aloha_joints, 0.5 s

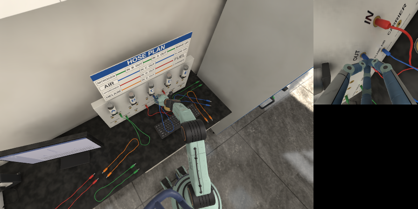R joints 21 35 95 106 27 71, 675 -164 179, 79 13 -60, -62 16 -77, 0, tips 0 -1 147, 7 9 149, -7 8 149. Torso joints 268. Base. Camera 168 169 1216, 39 -26 -89, -54 -84 1
[0.374, 0.612, 1.660, 1.842, 0.467, 1.233, 0.00, 0.000, -0.001, 0.147, 0.007, 0.009, 0.149, -0.007, 0.008, 0.149, 0.268, 0.000, 0.000, 0.000]

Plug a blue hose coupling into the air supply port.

[0.410, 0.503, 1.834, 1.942, 0.519, 1.099, 0.20, 0.000, -0.022, 0.147, 0.019, 0.011, 0.147, -0.019, 0.011, 0.147, 0.268, 0.000, 0.000, 0.000]
